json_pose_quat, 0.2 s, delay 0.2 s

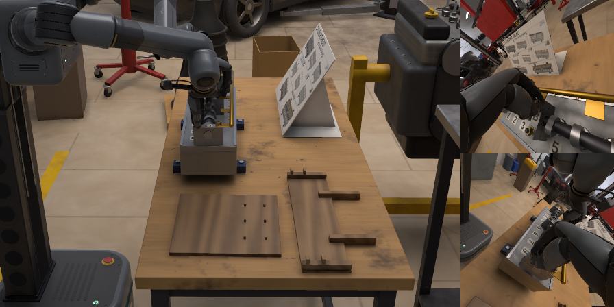R 520 -272 183, -1 7 -100, -8 99 7, 4, tips 16 37 123, 24 57 124, 6 58 125, -13 40 64. L 579 -65 186, 5 5 -100, -70 -71 -7, 3, tips 17 -37 123, 24 -55 124, 6 -59 124, -13 -40 64. Base. Camera 618 -1826 865, 0 89 -45, 100 1 0
{"right": {"position": [0.520, -0.272, 0.183], "rotation": [0.003, 0.039, -0.999, -0.034], "gripper": 0.004, "thumb": [0.016, 0.037, 0.123], "index": [0.024, 0.057, 0.124], "middle": [0.006, 0.058, 0.125], "ring": [-0.013, 0.040, 0.064]}, "left": {"position": [0.579, -0.065, 0.186], "rotation": [0.035, -0.924, 0.382, -0.012], "gripper": 0.003, "thumb": [0.017, -0.037, 0.123], "index": [0.024, -0.055, 0.124], "middle": [0.006, -0.059, 0.124], "ring": [-0.013, -0.040, 0.064]}, "base": [0.000, 0.000, 0.000]}

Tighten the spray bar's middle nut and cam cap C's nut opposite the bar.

{"right": {"position": [0.520, -0.271, 0.183], "rotation": [-0.009, -0.290, -0.956, -0.032], "gripper": 0.000, "thumb": [0.021, 0.067, 0.110], "index": [0.023, 0.044, 0.119], "middle": [0.006, 0.042, 0.116], "ring": [-0.013, 0.040, 0.059]}, "left": {"position": [0.578, -0.064, 0.187], "rotation": [0.028, -0.741, 0.670, -0.023], "gripper": 0.000, "thumb": [0.021, -0.066, 0.110], "index": [0.023, -0.040, 0.118], "middle": [0.006, -0.043, 0.116], "ring": [-0.013, -0.040, 0.059]}}
